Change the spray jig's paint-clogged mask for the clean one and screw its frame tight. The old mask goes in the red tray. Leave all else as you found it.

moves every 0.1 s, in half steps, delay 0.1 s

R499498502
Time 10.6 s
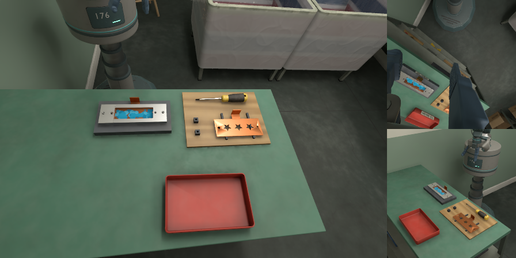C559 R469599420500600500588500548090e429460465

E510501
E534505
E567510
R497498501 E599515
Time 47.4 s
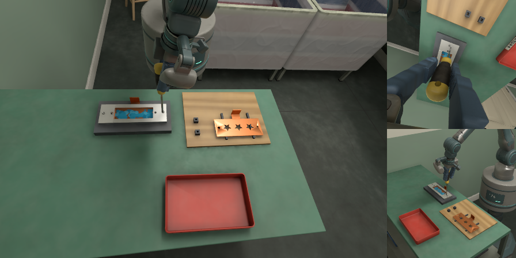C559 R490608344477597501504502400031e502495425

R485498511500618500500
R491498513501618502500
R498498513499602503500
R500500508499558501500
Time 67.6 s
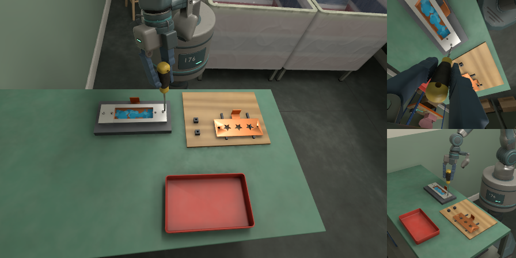C559 R494608351512597478578504562030e496489441

R505496491500584500500
R502498490499584502500
R500498488500586502500
R498496488498588500500
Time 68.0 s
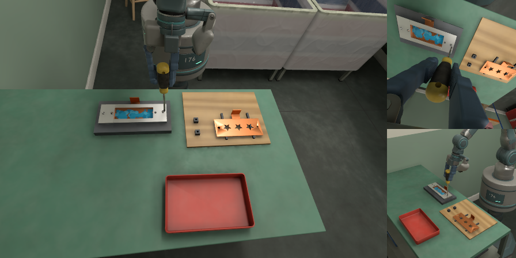C559 R494608348496597475600505503030e499489440

R495496489498594500500
R491498490498600501500
R489496492498606501500
R485496494500612500500
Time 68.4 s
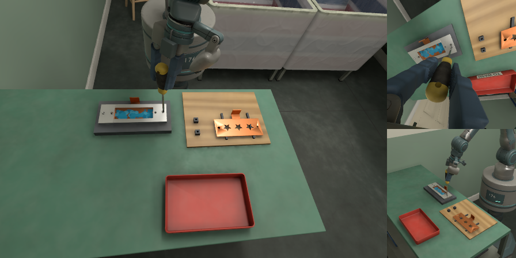C559 R493608345481597483578504438030e502491434

R484498497500616500500
R482498500499618502500
R482496503499616502500
R484496509500616502500
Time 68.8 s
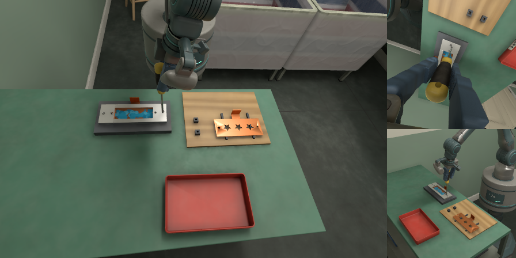C559 R490608344475597503504504400030e502496423

R488498512500616502500
R495498513498614501500
R500500510498582501500
R500500508500536500500
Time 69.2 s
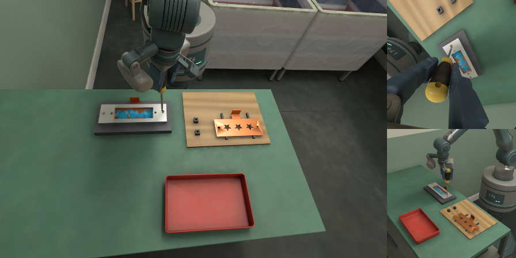C559 R487608346487597521426504433030e499501416

R502504504
R501506503
R501504503
hold
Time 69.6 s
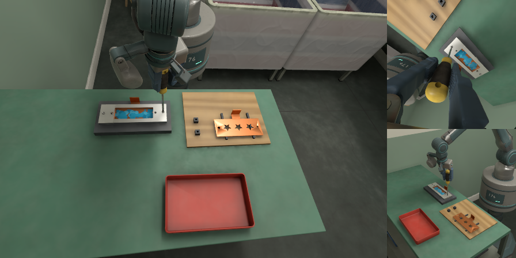C559 R487610346490597523416505446030e498501415

hold
R503502499500484500500
R507502497500466500500
R507502498500460500500
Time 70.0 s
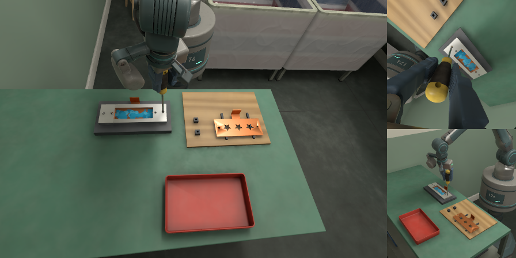C559 R487610346488597523421505439030e498502414

R506502500498460499500
R506502500499460499500
R506502500499460498500
R507502500499460498500
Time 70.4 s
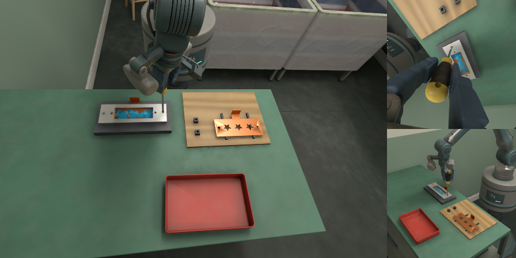C559 R488610345482597519442505419030e500501416

R506502501499460498500
R505502502499460498500
R505502502499458498500
R507502502500458500500
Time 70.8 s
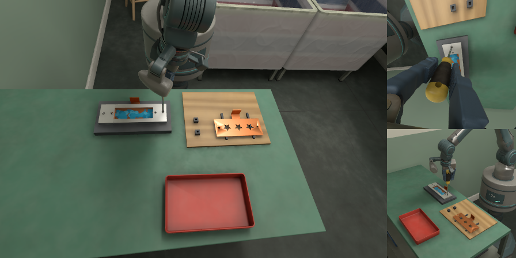C559 R489610345477597512469505405030e502499418

R507502502498460501500
R507502503498460498500
R504502503500460498500
R506502504500460498500
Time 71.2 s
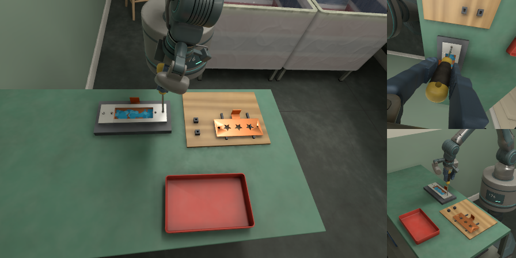C559 R491610345475597505498505400030e503497422

R506502504498460500500
R506502505498458500500
R506504503500458498500
R505504503501460498500
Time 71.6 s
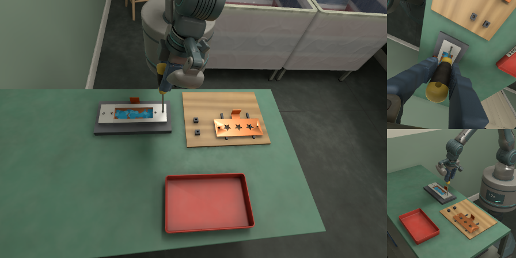C559 R492610345474597497528505404030e503495426

R504504506498460499500
R504504506498460499500
R503504506498460499500
R504504505501460498500
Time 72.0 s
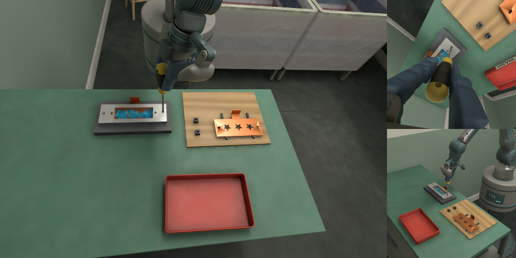C559 R493610346476597490554505416030e503493429

R504504505500454497500
R504504511500434497500
R504504518499412499500
R503504518499406498500
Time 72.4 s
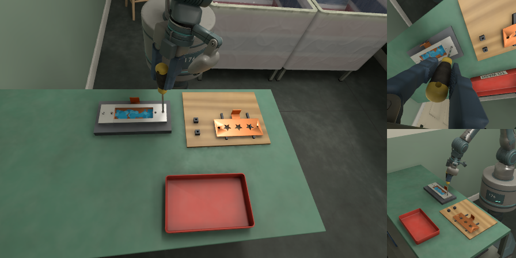C559 R493610347483597481584505447030e502491434

R499504516502412499500
R498504513502416499500
R496504513502416500500
R496504512502416500500
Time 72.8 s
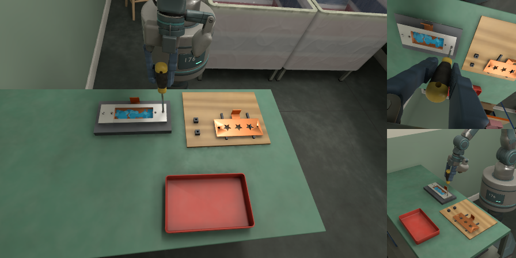C559 R493610350498597474599504509030e499489441

R494504511502416500500
R492504510500412500500
R491504509500408500500
R488504506499400502500
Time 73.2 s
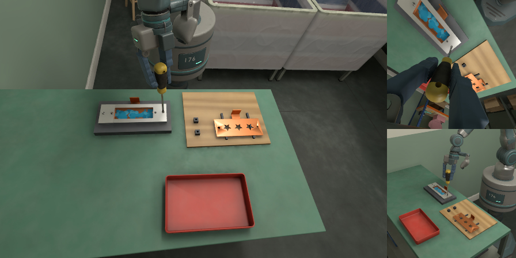C559 R491610352515597478574504567030e495489440

R487504504499390501500
R487504501500386500500
R487504498498384501500
R488504497498382500500
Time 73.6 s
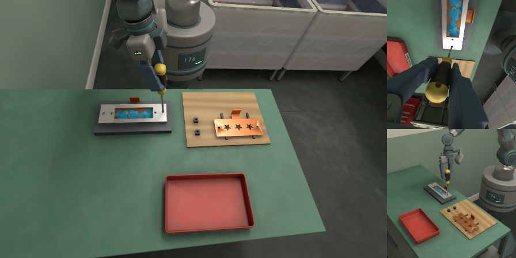C559 R488610352526596496502504600030e491493432

R490502499498384502500
R496502501497414501500
R500502504499460502500
hold
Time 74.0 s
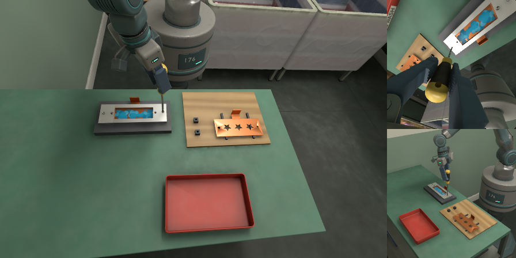C559 R487610351523597513437505577030e489497422

R500502506500498500500
hold
hold
R502496504
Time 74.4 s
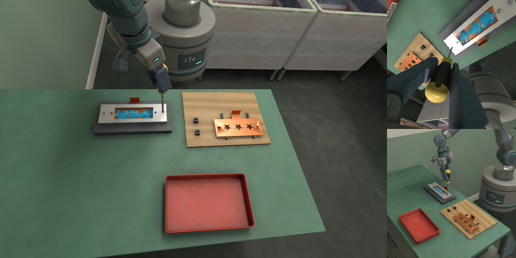C559 R487610351522597512436505576030e489497422

R502490504500500500500
R506488508499530502500
R511490515499578502500
R518492516500608500500
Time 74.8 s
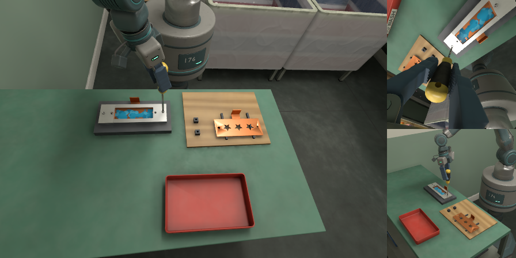C559 R488609352524597509450505586030e490496424

R520494509498614499500
R518498500500616502500
R518498496500616500500
R517498494500608500500
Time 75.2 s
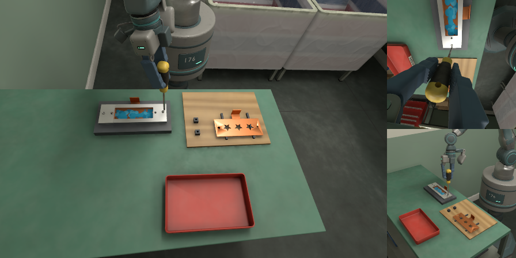C559 R491608353521597487533505594030e493491435

R513496494500598500500
R508496491500592500500
R507496490500588500500
R504498491500584500500
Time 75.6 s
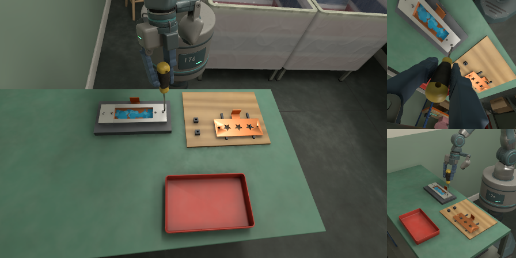C559 R494608350507597476588505548030e497489441

R502498490499584502500
R501496490499586502500
R499496490498586500500
R495496488498590500500
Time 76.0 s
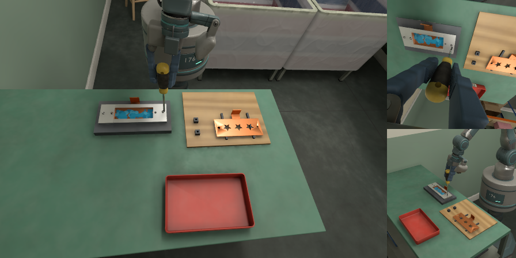C559 R494608348491597476599506486030e500489440

R494498489500600500500
R491496488498608501500
R487496491498612501500
R483496497499616501500
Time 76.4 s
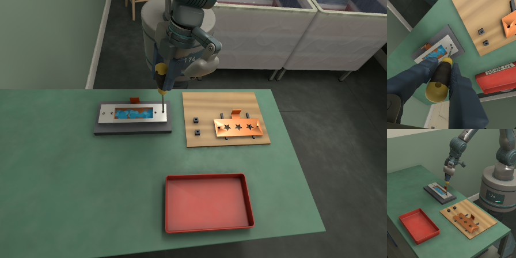C559 R493608345478597489562505422030e503492432

R483498501499616502500
R484498503499616502500
R483498506500616500500
R485498509500618500500
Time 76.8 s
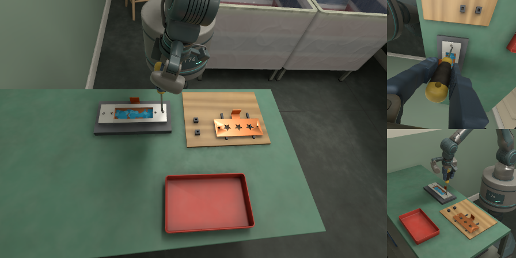C559 R489608344477597510480505402030e502497421

R491498513499618503500
R498498513499598503500
R501500510500552500500
R502502504
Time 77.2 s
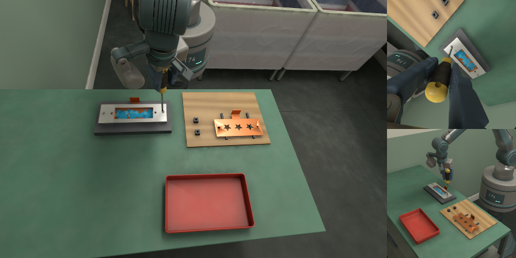C559 R487609346490597523417505444030e498501415

R501504503
R501506503
hold
hold
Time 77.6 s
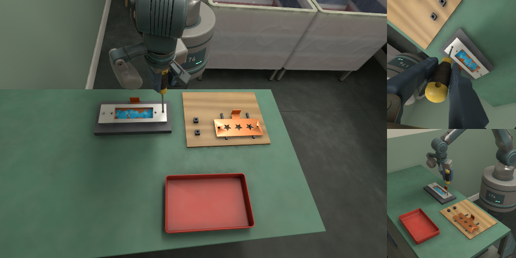C559 R487610346491597524416506445030e497502414

R503502499500484500500
R506502499500468500500
R508502499500460500500
R508502499498460499500
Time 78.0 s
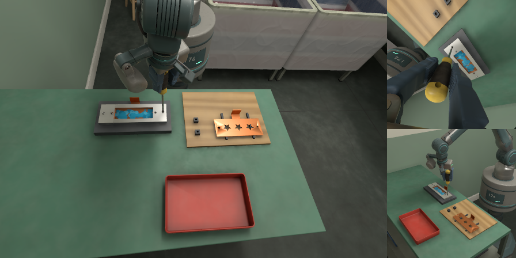C559 R488610346487596523426506434030e498502414

R506502500499460499500
R506502500499460498500
R506502501499460498500
R506502501499460498500
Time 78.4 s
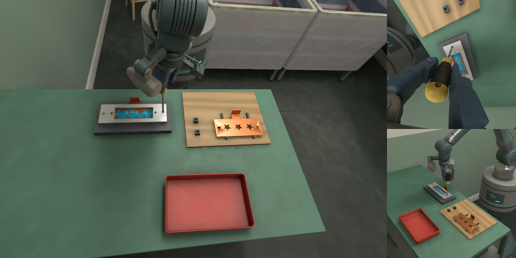C559 R489610345481596518448506415030e500501416

R505502502499460498500
R507502501499460498500
R507502502497458499500
R507502502498458499500
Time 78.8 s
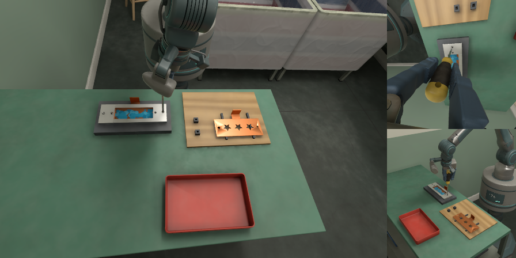C559 R490610345477597512476506403030e502499418

R507502503500460498500
R506502501500460498500
R506502504498460500500
R506502504498460500500
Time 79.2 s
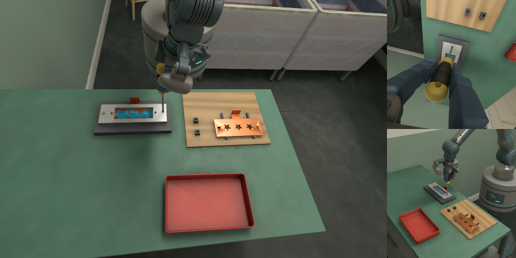C559 R491610345474597505506506400030e503497422

R506502505498460498500
R506502503500460498500
R505502503500460500500
R505502504498458499500
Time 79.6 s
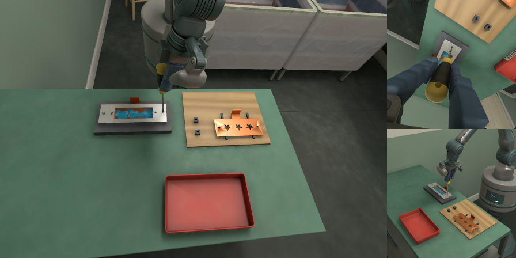C559 R492610345474597497534506406030e503495426

R504502506499458497500
R504502505499460497500
R504502505498460499500
R505504506498456499500
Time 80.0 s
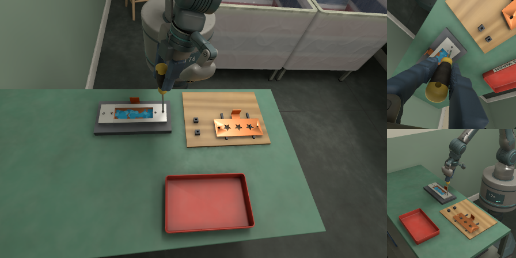C559 R493610346476597490560506421030e503493430

R504504511498434499500
R504504516500412497500
R503504518500406497500
R501504515502410499500
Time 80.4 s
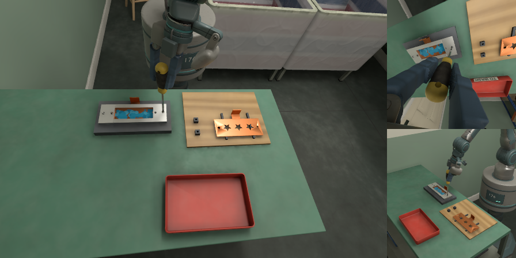C559 R493610348486597478593505462030e502490437

R498504513502416499500
R496504513502416500500
R496504512500416500500
R494504511500416500500
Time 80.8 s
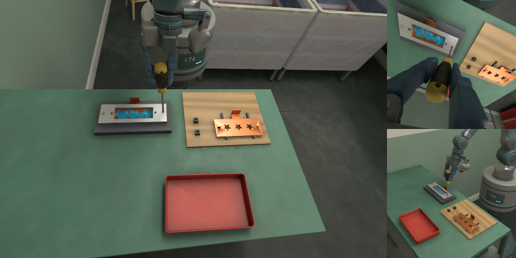C559 R493610350502597474597505525030e498488441

R492504510500412500500
R491504509502408501500
R489504507500402503500
R487504504499392501500
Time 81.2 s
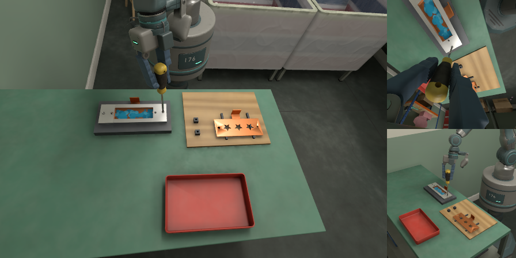C559 R491610352517597481561505579030e494489439

R485504502498384501500
R485504499500382500500
R488502497500384502500
R492502499498384502500
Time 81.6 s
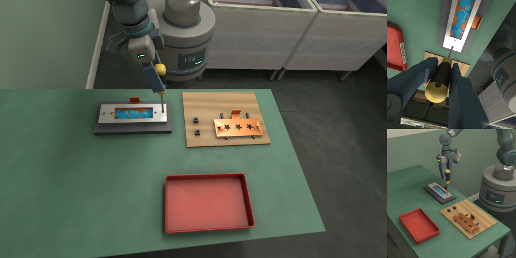C559 R488610351527596501480505598030e490494429

R496502501497414501500
R498502503499460502500
hold
R500502506500498500500
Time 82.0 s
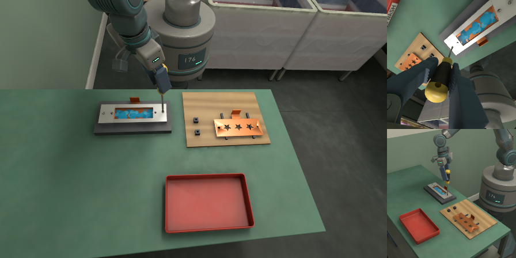C559 R487610351523597512436506576030e489497422

hold
hold
R502492504
R502476504
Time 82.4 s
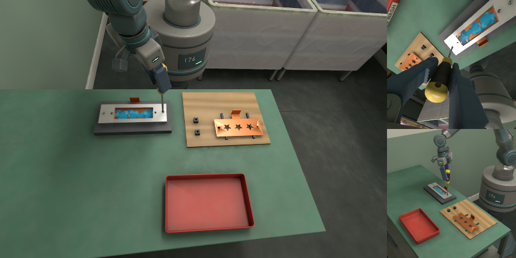C559 R487610351523597512436506576030e489497422

R499468504499510502500
R493474505500528500500
R491486505500550500500
R488494504500566500500
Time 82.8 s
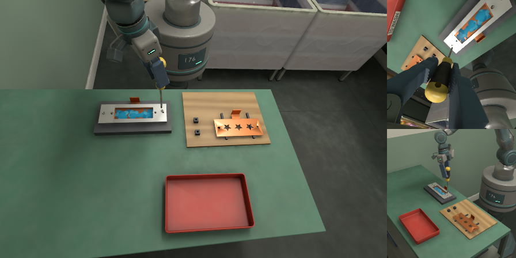C559 R486605351524597509447505585030e489496425

R484496505500580500500
R481496504499590502500
R482496500500598502500
R482496498500600500500
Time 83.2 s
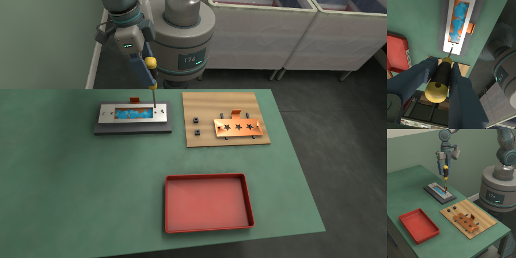C559 R482605351524597493508506600030e489492432

R479498495500600500500
R478498493501602502500
R479496492499600503500
R479496489499598501500
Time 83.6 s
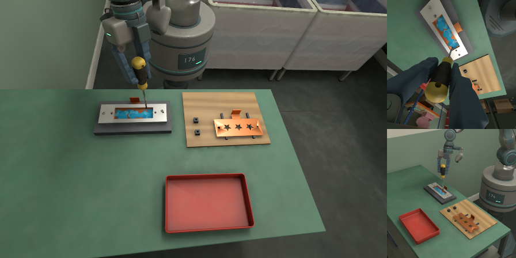C559 R477605350513597478575505566030e491490439

R477496490500596500500
R474498489500594500500
R472496488499594502500
R471496487500596502500
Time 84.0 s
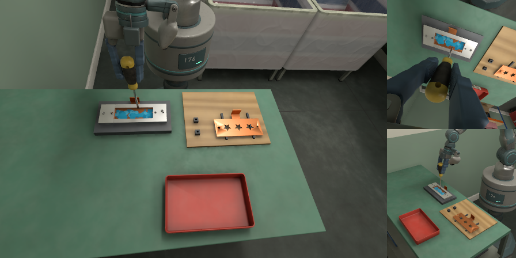C559 R472605347495597475600506501030e493489440

R469496486500598502500
R464498488500600500500
R460498490498602501500
R459496490500602503500
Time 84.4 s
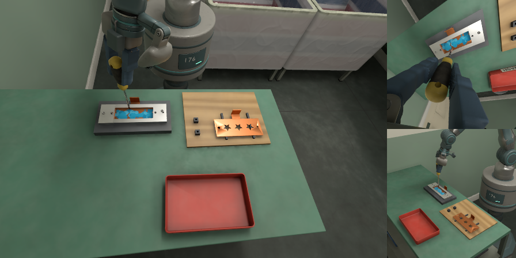C559 R464605343480597486575506434030e493492433

R459494491500602503500
R457496494499602502500
R457498496499602502500
R455498500500602502500
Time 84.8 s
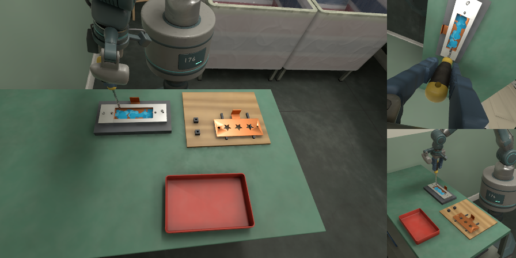C559 R455605341475597504507506400030e490497422

R456496500500602502500
R456496503500600502500
R458496504501598502500
R462498508499590503500
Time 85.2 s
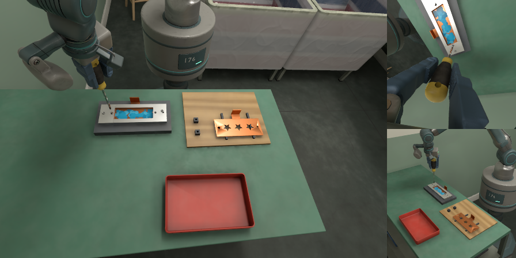C559 R445605341485597521436507423030e482505412

R469498508499578501500
R477496508499562502500
R485498506500546500500
R491508505500526500500
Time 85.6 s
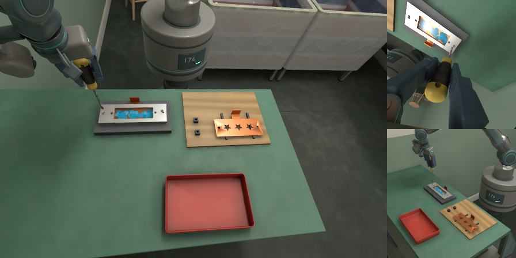C559 R439605342498597526406506467030e475510409

R497512503500512500500
R499508504
hold
hold
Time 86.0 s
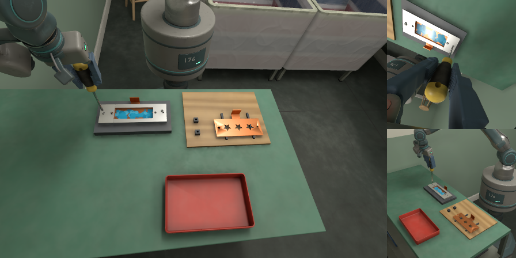C559 R438607342500597526403507476030e473512408

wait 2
R499502502
R499506504
R499508504
R499506504
